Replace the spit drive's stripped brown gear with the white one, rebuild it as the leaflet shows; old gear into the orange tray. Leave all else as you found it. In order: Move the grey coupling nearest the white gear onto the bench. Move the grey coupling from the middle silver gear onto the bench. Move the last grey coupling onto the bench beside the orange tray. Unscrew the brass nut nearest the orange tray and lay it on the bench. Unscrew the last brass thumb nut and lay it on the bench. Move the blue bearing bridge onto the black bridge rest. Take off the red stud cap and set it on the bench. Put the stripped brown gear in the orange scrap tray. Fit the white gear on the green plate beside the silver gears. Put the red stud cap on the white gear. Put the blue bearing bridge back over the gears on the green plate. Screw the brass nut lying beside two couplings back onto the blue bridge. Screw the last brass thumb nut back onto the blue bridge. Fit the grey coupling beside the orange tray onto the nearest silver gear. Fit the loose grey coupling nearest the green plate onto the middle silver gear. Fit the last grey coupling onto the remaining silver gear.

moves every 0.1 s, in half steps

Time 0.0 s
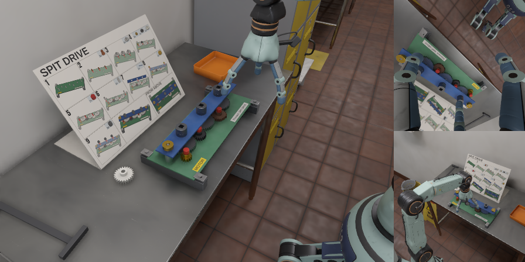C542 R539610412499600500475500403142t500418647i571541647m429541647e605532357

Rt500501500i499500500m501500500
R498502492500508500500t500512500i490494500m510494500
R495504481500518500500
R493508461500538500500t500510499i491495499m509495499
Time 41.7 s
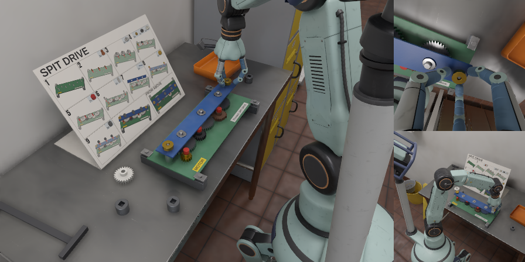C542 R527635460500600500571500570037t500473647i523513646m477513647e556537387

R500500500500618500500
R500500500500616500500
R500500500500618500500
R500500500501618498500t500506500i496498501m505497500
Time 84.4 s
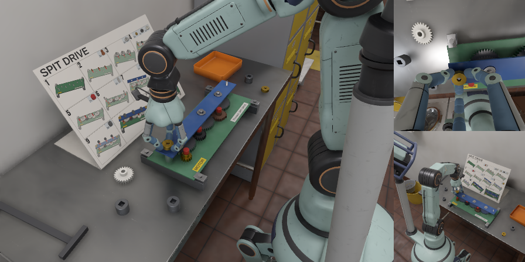C542 R483635384500600500586500551023t500481646i516509646m482510646e558532368

R502498500498386500500i481490489
R502498500498384499500
R502498500500380498500m520489488
R502498500500382500500
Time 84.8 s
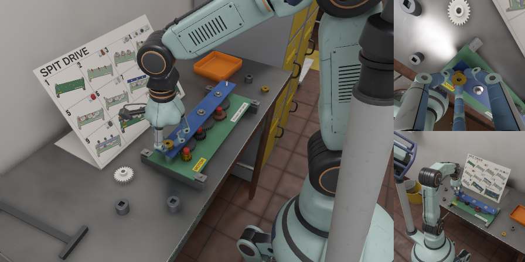C542 R483635384500600500516500599023t500481646i516509646m483510646e558532369

R502498500498382500500
R502498501498382500500
R502498501498384500500
R502498501500384500500
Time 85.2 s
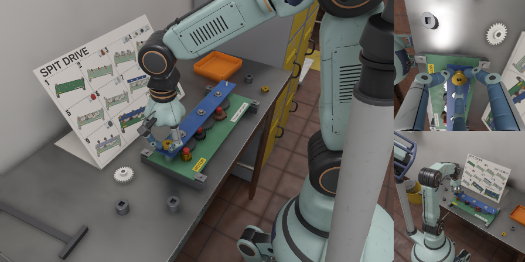C542 R483635384500600500434500575023t500481646i517509646m483510646e558532368

R502498501500382500500
R500498502500382498500
R500498502500380498500
R501498504498380500500
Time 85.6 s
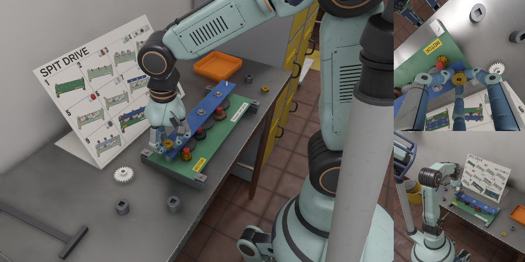C542 R484635384500600500400500495023t500481646i517509646m483510646e558532368

R501498504498382500500
R500498502500382500500
R499498502500382500500
R499498502500382500500
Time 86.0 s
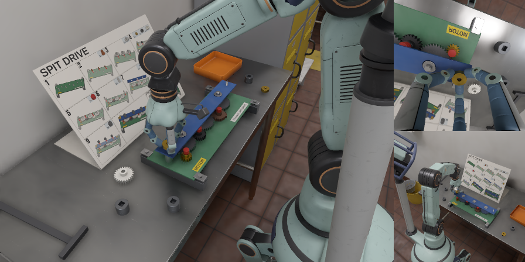C542 R484635384500600500440500420023t500481646i517509646m483510646e559532368

R499498502500380500500
R499498502500380500500
R499498502498382500500
R498498500498384500500
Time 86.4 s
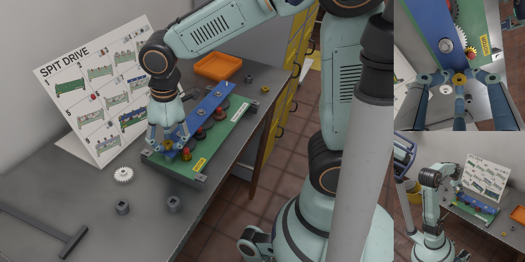C542 R484635384500600500526500403023t500481646i516509646m483510646e559532368

R498498500500382500500
R498498500500390500500t500511495i485493492m515490492
R498498500500430500500t500504499i495498498m505497498
Rt500499500i501500500m499501500
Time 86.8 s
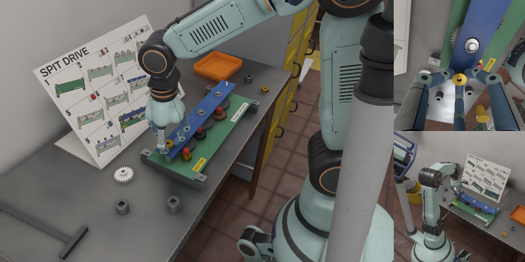C542 R484635384500600500578500438024t500481646i517510646m482510647e558532369

R500498498t500497500i503501500m498502500
R500498498500500500500t500495500i504502500m496502500
R500500500t500494500i505503500m496502500
hold
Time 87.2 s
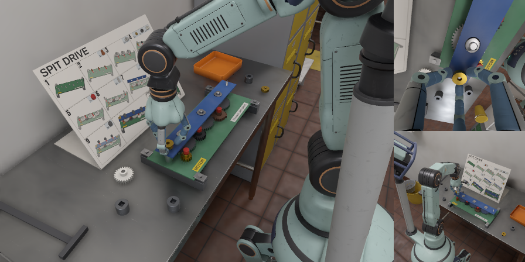C542 R484635384500600500578500438035t500475646i522512646m478513647e559532368

Rt500498500i502501500
R500500500500508500500
R500500500500550500500
R500500500500594500500
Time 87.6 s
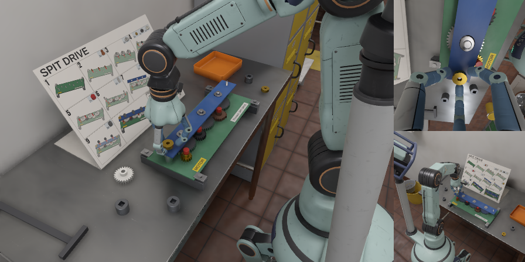C542 R484635384500600500560500420037t500474646i523513646m477513647e558532368

R500500500502612500500
R500500500502616500500
R500500500500618500500
R500500500500618500500
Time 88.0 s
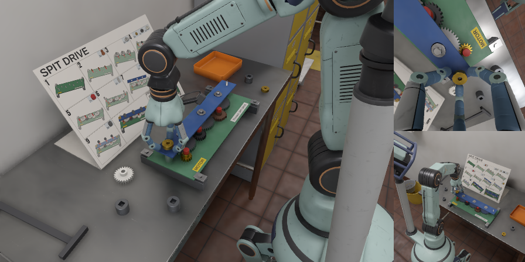C542 R484635384500600500476500403037t500474646i523513646m477513647e559532368

R500500500502618500500
R500500500502618500500
R500500500500618500500
R500500500500618500500
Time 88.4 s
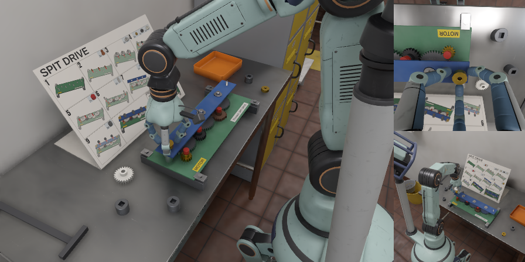C542 R484635384500600500410500457037t500474646i523513646m477513647e559532368

R500500500502618500500
R500500500502618500500
R500500500500618500500
R500500500500618502500
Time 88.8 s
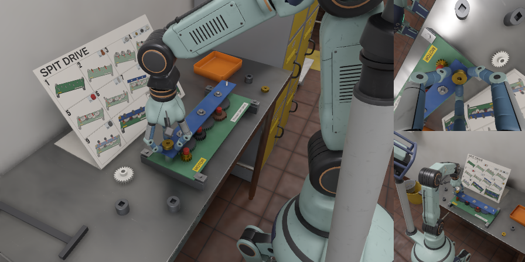C542 R484635384500600500410500543037t500474646i523513646m477513647e558532368

R500500500502618500500
R500500500502618500500
R500500500500618500500
R500500500500618502500
